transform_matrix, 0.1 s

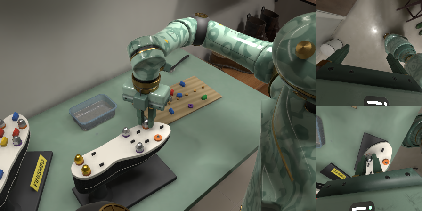R 439 -140 185, 0 1 -100, -99 13 0, 18. L 202 580 301, 0 0 -100, 0 -100 0, 110. Base. Camera 273 466 787, 16 -74 -66, -97 -23 2
right matrix: -0.135 -0.991 -0.001 0.439 -0.991 0.135 0.007 -0.140 -0.007 0.002 -1.000 0.185; gripper: 0.018
left matrix: 1.000 0.000 0.000 0.202 0.000 -1.000 0.000 0.580 0.000 0.000 -1.000 0.301; gripper: 0.110
base: 0.000 0.000 0.000

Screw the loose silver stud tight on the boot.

right matrix: -0.194 -0.981 -0.002 0.439 -0.981 0.194 0.007 -0.139 -0.006 0.003 -1.000 0.186; gripper: 0.000
